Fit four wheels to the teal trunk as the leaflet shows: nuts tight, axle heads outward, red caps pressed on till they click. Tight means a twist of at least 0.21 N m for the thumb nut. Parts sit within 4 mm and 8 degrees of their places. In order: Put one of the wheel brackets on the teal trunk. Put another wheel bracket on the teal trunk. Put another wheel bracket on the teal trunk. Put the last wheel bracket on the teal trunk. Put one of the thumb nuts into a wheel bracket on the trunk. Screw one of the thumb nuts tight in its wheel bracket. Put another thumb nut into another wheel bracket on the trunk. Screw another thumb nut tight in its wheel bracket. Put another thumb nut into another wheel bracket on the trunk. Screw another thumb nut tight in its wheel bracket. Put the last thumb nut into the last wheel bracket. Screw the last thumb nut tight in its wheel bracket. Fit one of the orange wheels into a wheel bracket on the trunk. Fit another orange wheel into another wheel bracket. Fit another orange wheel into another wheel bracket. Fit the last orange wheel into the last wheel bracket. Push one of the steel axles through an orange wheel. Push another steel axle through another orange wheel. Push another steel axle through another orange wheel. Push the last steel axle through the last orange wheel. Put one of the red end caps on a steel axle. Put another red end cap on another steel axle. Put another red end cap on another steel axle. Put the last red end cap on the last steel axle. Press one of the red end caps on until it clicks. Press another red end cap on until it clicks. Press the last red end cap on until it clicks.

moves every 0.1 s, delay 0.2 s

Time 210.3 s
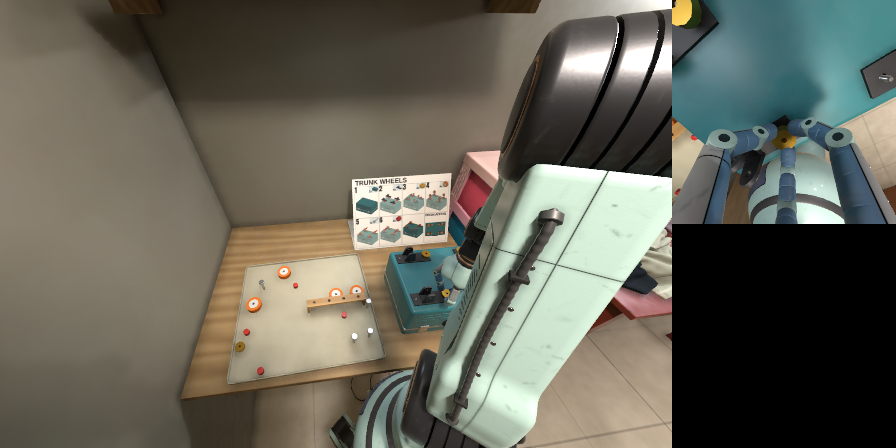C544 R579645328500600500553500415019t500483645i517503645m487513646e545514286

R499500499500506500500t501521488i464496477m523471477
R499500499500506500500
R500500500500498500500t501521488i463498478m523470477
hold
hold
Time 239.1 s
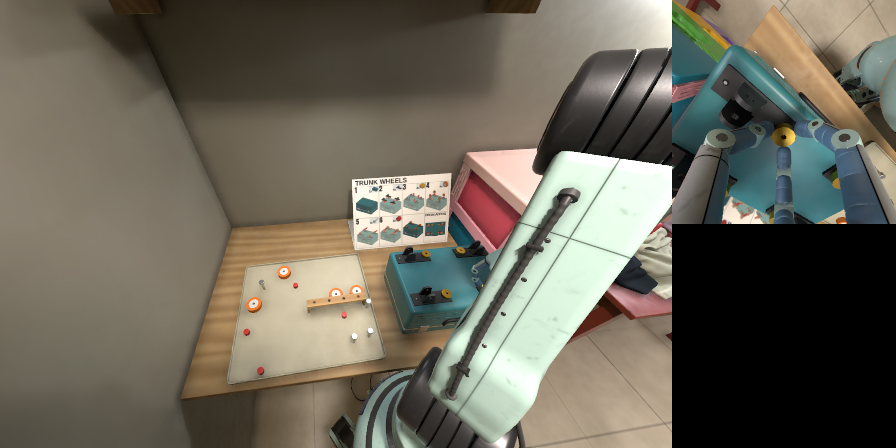C544 R609643331500600500407500464027t500479647i519511647m481511646e561518294

R500502500500504500500t500503499i497498499m503498499
R500502500500510500500t500507496i491495495m509495495
R500502500500518500500t500511494i486492492m514491492
R500502500500532500500t500512494i485492492m514490492
R500501500500546500500
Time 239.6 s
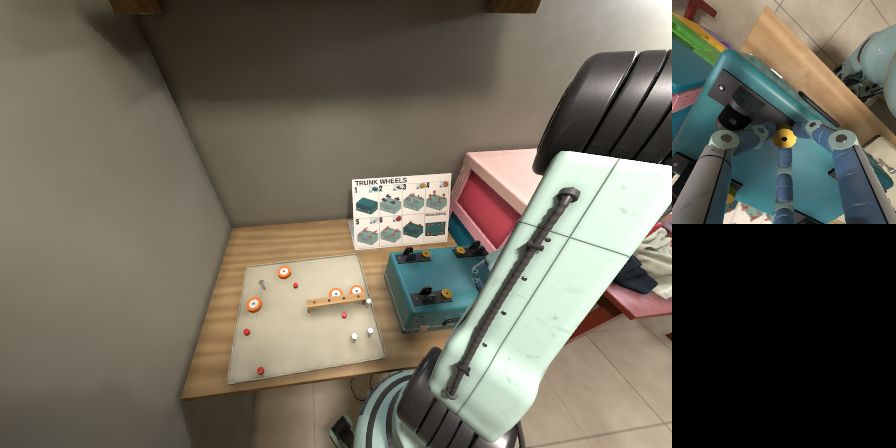C544 R609644331500600500403500475022t500482647i517510646m484511646e561519294

R500501500500552500500t500511495m512490493
R500501500500553500500
R500501500500552500500
R500501500499553500500
R500500500499553500500
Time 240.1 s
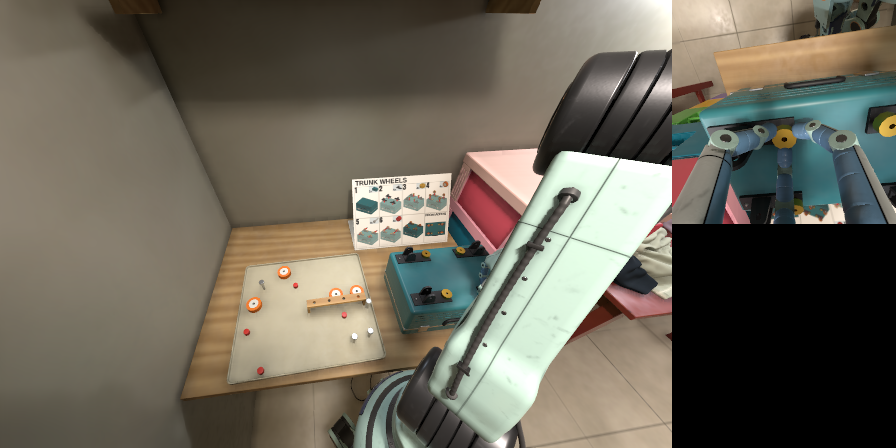C544 R609644331500600500419500559021t500482646i517510646m484510646e561519294

R500500500500552500500
R500501500500552499500
R500501500500552499500
R500500500500552500500
R500500500500552500500
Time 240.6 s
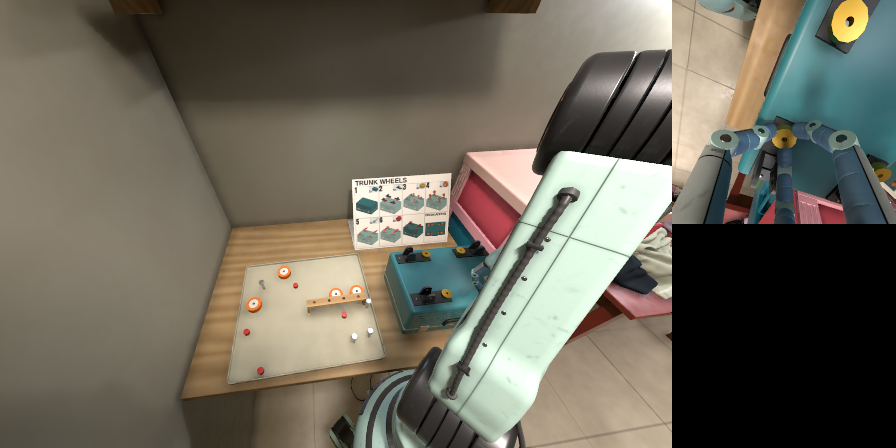C544 R609644331501600500506500600021t500482646i516510646m484510646e561519294

R500501500500552500500
R500500500500552500500
R501500500500552500500
R500501500500552499500m512489493
R500500500500553499500
